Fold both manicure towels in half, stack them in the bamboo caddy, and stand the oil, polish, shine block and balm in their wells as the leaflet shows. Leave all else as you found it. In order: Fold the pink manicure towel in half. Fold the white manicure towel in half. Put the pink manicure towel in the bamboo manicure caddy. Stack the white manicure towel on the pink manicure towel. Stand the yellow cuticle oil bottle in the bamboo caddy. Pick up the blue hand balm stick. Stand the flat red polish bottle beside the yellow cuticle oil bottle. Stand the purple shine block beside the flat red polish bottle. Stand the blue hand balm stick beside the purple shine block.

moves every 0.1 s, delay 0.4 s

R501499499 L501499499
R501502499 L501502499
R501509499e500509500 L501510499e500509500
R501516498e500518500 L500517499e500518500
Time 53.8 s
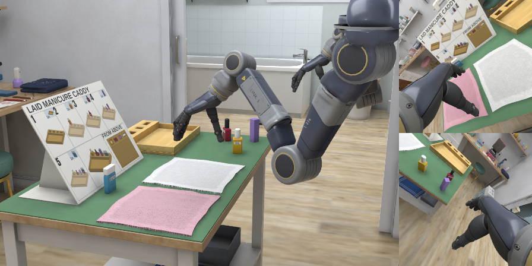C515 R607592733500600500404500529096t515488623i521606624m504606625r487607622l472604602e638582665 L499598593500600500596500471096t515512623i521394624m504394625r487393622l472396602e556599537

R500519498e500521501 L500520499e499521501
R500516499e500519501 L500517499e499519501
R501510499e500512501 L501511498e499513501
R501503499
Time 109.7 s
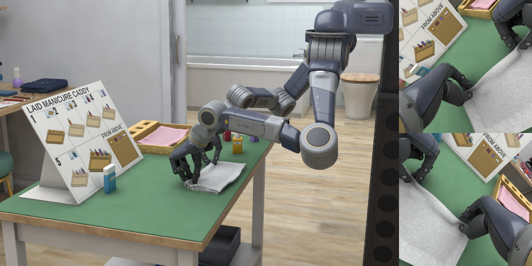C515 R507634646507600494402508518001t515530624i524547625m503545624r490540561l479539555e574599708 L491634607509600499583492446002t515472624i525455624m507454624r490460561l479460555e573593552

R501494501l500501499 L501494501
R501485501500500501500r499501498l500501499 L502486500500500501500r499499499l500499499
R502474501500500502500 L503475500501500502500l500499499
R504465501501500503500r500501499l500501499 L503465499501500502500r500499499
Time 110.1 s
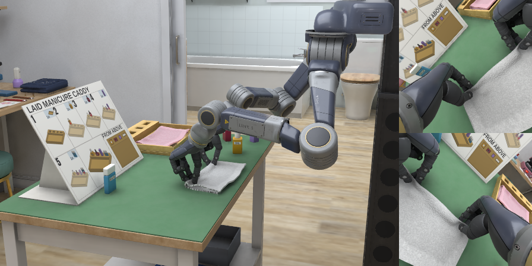C515 R507634646507600494402508518001t515530624i523547625m503545624r490541558l479540552e574599708 L491634607509600499583492445002t515471624i525455624m507454625r490459558l479460552e573592552

R504460500501500503500r500502499 L503459499501500503500r500499499e494485490
R503458501501500503500 L503457500502500503500r500498499e492483490
R503458502501500503500 L503457501502500502500e491483490
R502462507 L502461508501500502500
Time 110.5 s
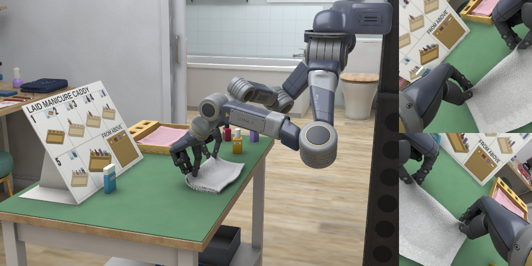C515 R508624646504600495402505518001t515530624i522547625m503545624r490542556l478541551e572597708 L492625607507600500584494446001t515470625i525454624m508454625r490458557l478459551e572590550

R500468516500499501500i498490495 L500468517501500502500
R497476529500499502500 L498477528
R495485541t502521493e502500526 L496485539
R494492548500499500500i496490496e506502530 L495491547500499500500
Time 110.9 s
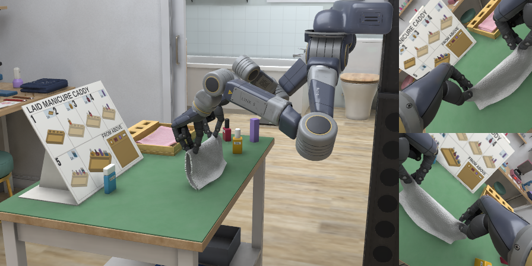C515 R508606647500600496402501518001t515530624i522547625m503545624r490543556l478542551e567592707 L492607609503600502584499446001t516470625i525454624m508454625r490457556l478458551e568583546

R493494551 L494494550
R493495552500499500500t502522493 L494495551500499501500e459490525
R493495552500499500500 L495495551e461490528
R493495552500499500500 L495495551500499500500e462490533
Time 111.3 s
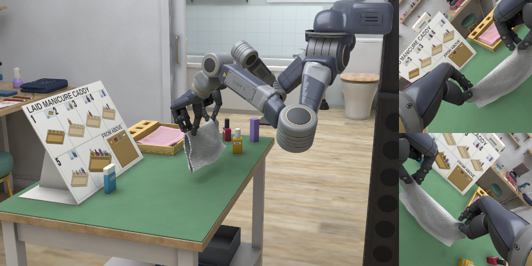C515 R506599663499600496401500517001t515530624i525547625m503545624r490543556l478542551e568591717 L491599624502600503584500446001t516470625i525454624m508454625r490457556l478458551e553579550

R493494552 L494495551e464490537
R493495553500499500500 L494494552500499501500e467489539
R492495552 L494494552501499501500e471489542
R492495552501499500500 L494495551501499500500e475488544
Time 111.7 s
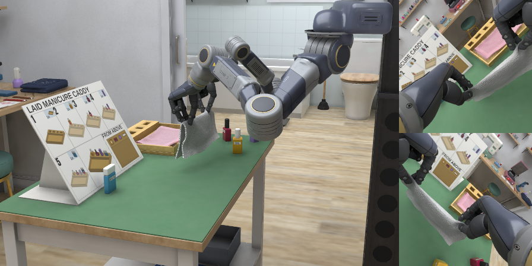C515 R502597686499600496401500515001t515530624i525547625m503545624r490543556l478542551e574593728 L488597647502600503585500447001t515470625i525454624m508454625r490457556l478458551e536574563

R493494552 L494495551500499500500e479488545
R494495549500499500500 L495495548500499501500e483488544
R494495543 L495495542
R496496533500499501500 L496496532501499501500
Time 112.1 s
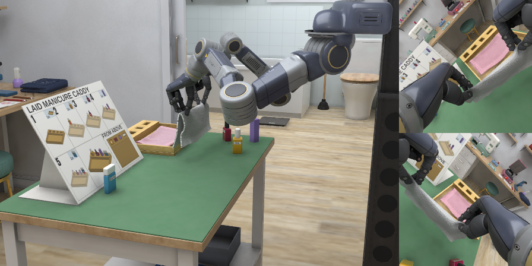C515 R499595709499600496401500514001t516530624i525547625m503545624r490543556l478542551e578593738 L485595670503600503586499448001t515470625i525454624m508454625r490457556l478458551e523569581

R497497522 L498497521
R499498511 L499499510
R500499504 L500499503500500500500
hold
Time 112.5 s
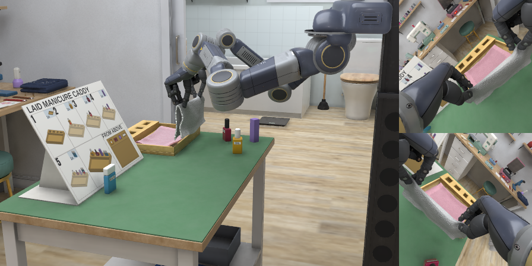C515 R496593728499600495401500512000t516530624i525547625m503545624r490543556l478542551e581591744 L483593689502600503586500450001t515470625i525454624m508454625r490457556l478458551e517565598

hold
hold
hold
L501500498
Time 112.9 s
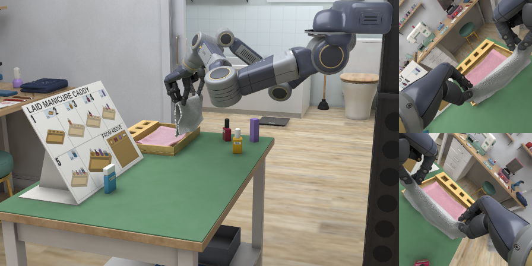C515 R495593731499600496401499512000t516530624i525547625m503545624r490543556l478542551e582590745 L482593692502600503587500450001t515470625i525454624m508454625r490457556l478458551e517564602

R501499498
L501500498
hold
hold
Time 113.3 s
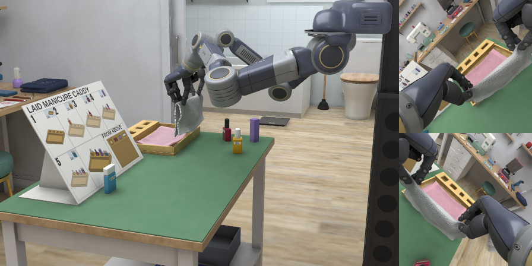C515 R495593731499600496401499512001t516530624i525547625m503545624r490543556l478542551e582590745 L482593692502600503587500450001t515470625i525454624m508454625r490457556l478458551e517564601

hold
R500503500 L499503499
R498508500 L497507499
R495514501 L494513500
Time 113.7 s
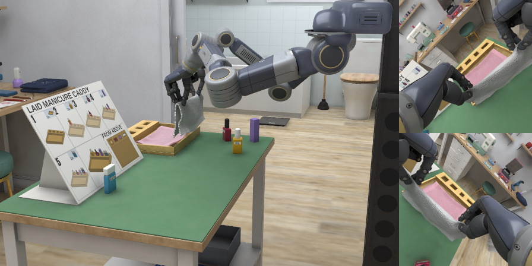C515 R495593731499600496401499512000t516530624i525547625m503545624r490543556l478542551e582590745 L482593691502600503587500450001t515470625i525454624m508454625r490457556l478458551e517564601

R492518502 L491518501
R486520504 L486521503501500501500e502506503
R481521506501500501500 L481521505
R478519507501500502500 L477519506501500502500
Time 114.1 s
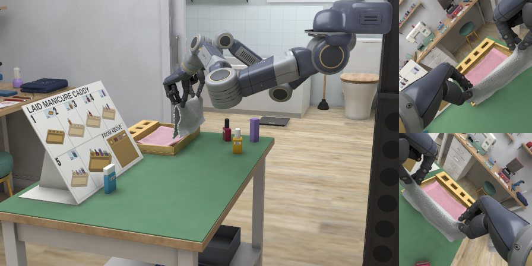C515 R494597731499600496401499512001t516530624i525547625m503545624r490543556l478542551e582592744 L481597691502600503587500450001t515470625i525454624m508454625r490457556l478458551e517566601

R476518508500500503500 L476517507501500502500
R476516508500500503500 L476516507501500502500
R477516508501500503500 L477517507501500503500m497510494
R478517507501500503500 L478517506502500503500
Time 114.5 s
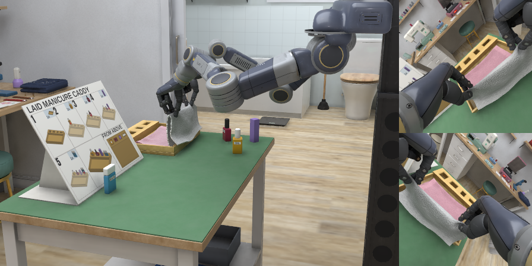C515 R486606734498600496401499512000t516530624i525547625m503545624r490543556l478542551e581592742 L473606694501600504587501450001t515470625i525454624m508454625r490457556l478458551e518568603

R479517507500500503500 L479517506502500503500
R479517507500500503500 L479517506e501500516
R480517507501500503500 L479517506501500503500e501499517
R482515506501500503500 L481515506502500503500e502500517
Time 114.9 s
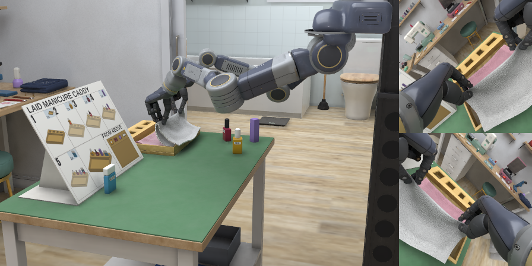C515 R475614737495600497401495512000t516530624i525547625m503545624r490543556l478542551e578590740 L462614697498600506586505450001t515470625i525454624m507453625r490457556l478458551e519570609

R485512505500500503500 L485513504
R490508503 L489508503501499502500
R494504502 L494505502
R497502501501500501500t501517495i497496498m502497497r500499502l500499501 Lt501481494i497504498m498504496r500501502l500501501
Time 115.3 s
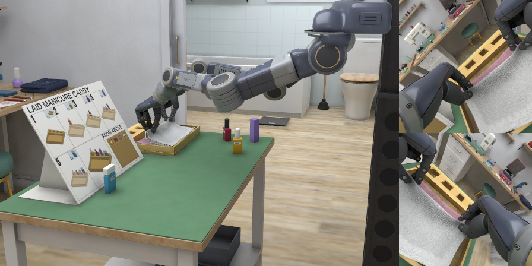C515 R466622740492600497401492512000t516530624i525547625m503545624r490543556l478542551e574587738 L453622700495600507586508450001t515470625i526454624m507453625r490457556l478458551e520570616

R500500500t500508499i499507501m503507500r500498506l501498506 Lt500491498i498493501m500493499r500502505l501501503
Rt500502500i500513501m502516501r500499506l501498505 L501499499t500498500i499486501m500486500r500504507l501502507
Rt500501500i501516500m502516501r500499504l500499503 Lt499500500i500485501m500487500r500502507l500501504
Rt499498500i500516499r500500502l500500502 Lt500502500i499488499m499490500
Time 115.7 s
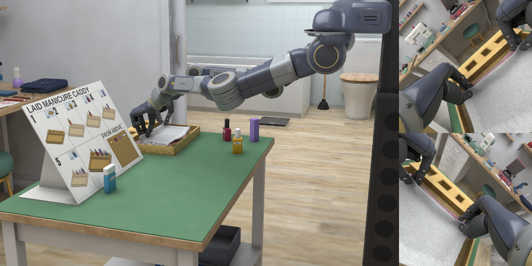C515 R462625742490599497401490512001t516530624i524547625m504545624r490543556l478541551e571586737 L449625701493599508586510451002t515470625i525454624m507453625r490457556l478459551e520571619

Ri500506499m500503500r500500502 Li499496500m500497501r500500502l500500502
Rr500500502 Lr500500502
Ri500497500r500500502l500500502 Lm500501500
Li500501500l500500501
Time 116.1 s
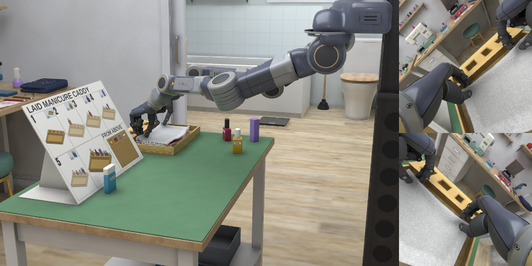C515 R463625742490599497401490512016t515532624i524563625m507563625r490541562l478539556e572586737 L449625701493599508586510451015t515468624i524437625m506438625r490460564l478460556e520571619

Rr500499501
Rr500499501l501500501
Rr500499501 Ll501500501
hold
hold
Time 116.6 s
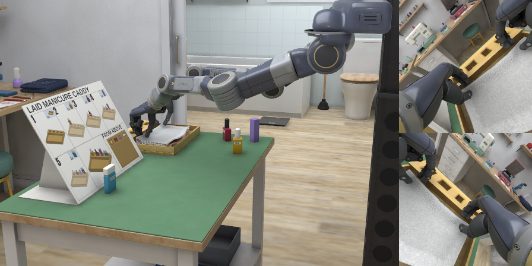C515 R463625742490599497401490512017t515531624i524563625m506563625r490540566l479539560e572586737 L449625701493599508586510451016t515469624i524437625m506438625r490460566l479461560e520571619

hold
L502498500
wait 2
L501499499
hold
R501496499 L501496499
R501491499 L501491499
R501485500 L501486499
R501480500 L502481500
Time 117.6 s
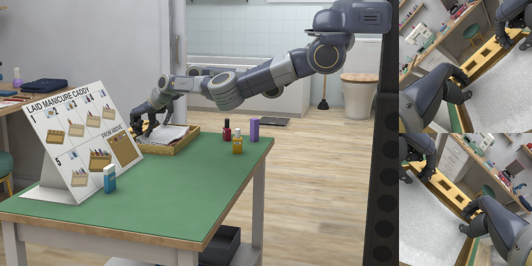C515 R463625742490599497401490512017t515531624i524563625m506563625r490540566l479539560e572586737 L449625702493599508586510451016t515469624i524437625m506438625r490460566l479461560e520570619

R501480499 L502480499t500509500i500491500m500491500
R501484499 L501484499t500518500i500483500m500483500
R501490499e498494504 L501490499t500517500i500483500m500483500
R501495499 L501495500i500490500
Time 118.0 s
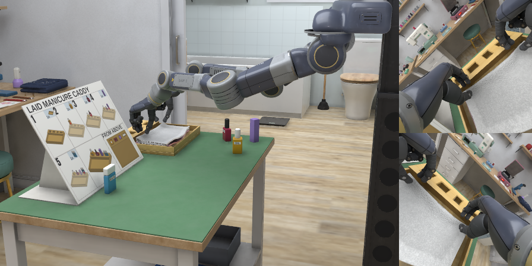C515 R463619742490599497401490512017t515531624i524563625m506563625r490540566l479539560e571584738 L449619702493599508586510451016t515469624i524437625m506438625r490460566l479461560e520569618

hold
hold
hold
B500499495
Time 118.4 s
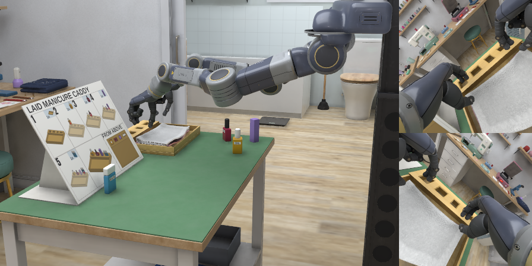C515 R463615742490599497401490512017t515531624i524563625m506563625r490540566l479539560e570583740 L449615702493599508586510451052t515486624i524420626m506419625r490460566l479461560e519567618

B500495482
B500490464
L503499502 B500486449
B499484441
B499484442
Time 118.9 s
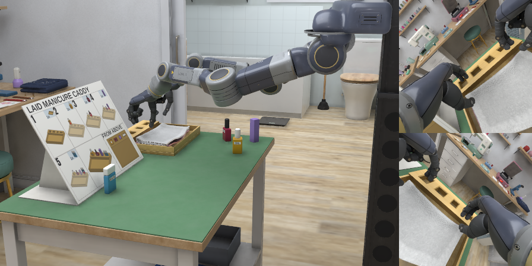C515 R464614743490599498401490513017t515531624i524563625m506563625r490540566l479539560e573583741 L450615704493599509586510450054t515488624i524419626m506418625r490460566l479461560e518567621

B500486451
R501498497 B500490465
B500496483
hold
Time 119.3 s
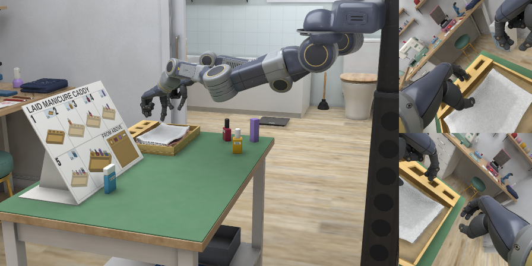C515 R483615774489599499405490528017t515531624i524563625m506563625r490540566l479539560e592583755 L463615737495599509577510437054t515488624i524419626m506418625r490460566l479461560e518567645

hold
hold
hold
hold
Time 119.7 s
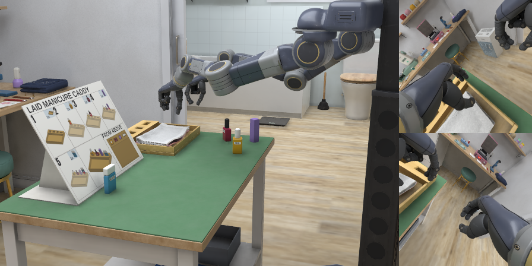C515 R496615789489599500407490536017t515531624i524563625m506563625r490540566l479539560e600583759 L473615754495599509571510430054t515488624i524419626m506418625r490460566l479461560e519567655

hold
hold
hold
L505499494500502500500
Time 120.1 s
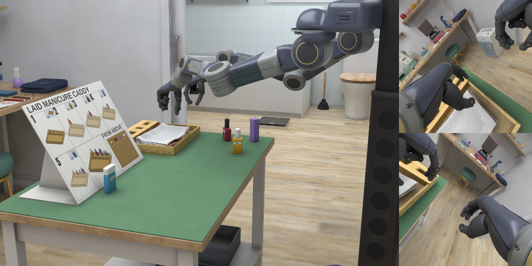C515 R495615788489599500407490536017t515531624i524563625m506563625r490540566l479539560e599583759 L472615753496599510571510431054t515488624i524419626m506418625r490460566l479461560e519567654

L510498489500504500500
L517498481499507500500
L524497473499510500500
L530497466499512499500e495513459
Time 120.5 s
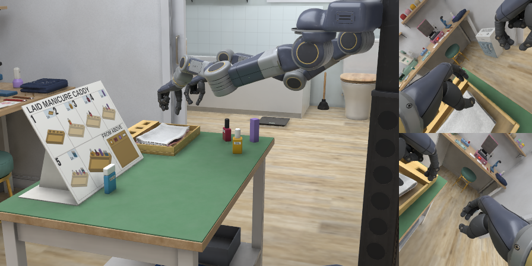C515 R495615788489599500407490536017t515531624i524563625m506563625r490540566l479539560e599583759 L473615753496599510571510430054t515488624i524419626m506418625r490460566l479461560e518568653

L534497461499514499500e497512456
L536497460498515500500e501512456
L537497460498515500500e504511459
L536497460498515499500e507510460
